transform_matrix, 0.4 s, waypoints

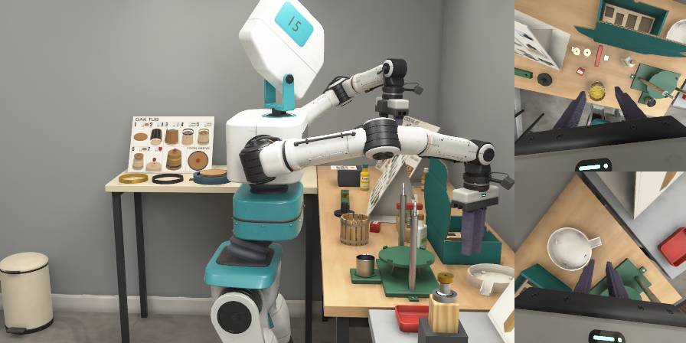R 595 -149 116, -1 0 -100, -75 -66 1, 28. L 394 228 305, -5 -3 -100, 44 -90 1, 70. Base. Camera 277 -1752 679, -15 96 -22, 99 15 -1
right matrix: 0.657 -0.754 -0.010 0.595 -0.754 -0.657 -0.004 -0.149 -0.003 0.011 -1.000 0.116; gripper: 0.028
left matrix: 0.895 0.444 -0.047 0.394 0.443 -0.896 -0.032 0.228 -0.057 0.008 -0.998 0.305; gripper: 0.070
base: 0.000 0.000 0.000

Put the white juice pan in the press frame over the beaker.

right matrix: 0.630 -0.777 0.001 0.618 -0.777 -0.630 -0.008 -0.131 0.007 0.004 -1.000 0.056
left matrix: 0.897 0.443 -0.005 0.410 0.443 -0.897 -0.003 0.330 -0.005 0.000 -1.000 0.352
